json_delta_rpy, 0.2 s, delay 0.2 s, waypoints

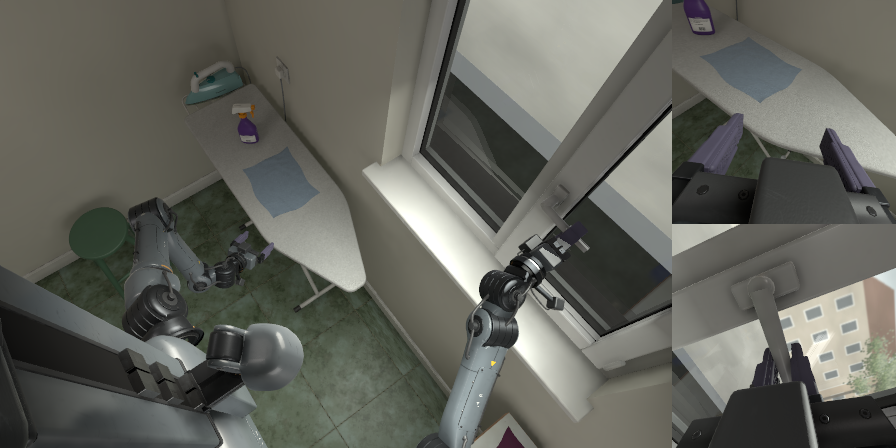R 844 -126 1661, 100 4 2, -1 -17 99, 19. L 349 527 1050, 75 43 -50, 50 -87 0, 94. Base. Camera 221 -184 2518, 24 37 -90, 82 -57 -2

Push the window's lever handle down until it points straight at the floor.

{"right": {"position": {"x": 4.6, "y": 6.9, "z": -30.0}, "rotation": {"roll": 18.7, "pitch": 0.6, "yaw": 0.1}, "grip": 0.00}, "left": {"position": {"x": -0.3, "y": 0.3, "z": 0.2}, "rotation": {"roll": 0.0, "pitch": -0.1, "yaw": 0.0}}, "base": {"forward": 0.1, "left": -0.3, "turn_left": 0.0}}
